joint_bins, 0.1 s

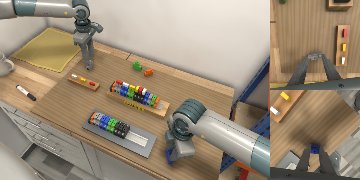R joints 91 57 -103 134 -98 81 -50, 436 -264 59, 0 0 -100, -79 -61 0, 25. L joints 96 42 -104 88 -86 80 -33, 671 293 89, 0 0 -100, -98 -21 0, 44. Torso joints 735. Base. Camera 120 -258 748, 57 29 -77, 49 -87 4

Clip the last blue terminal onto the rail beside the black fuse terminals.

131 128 128 128 130 129 128 0 129 128 128 128 129 128 128 88 127 128 128 128
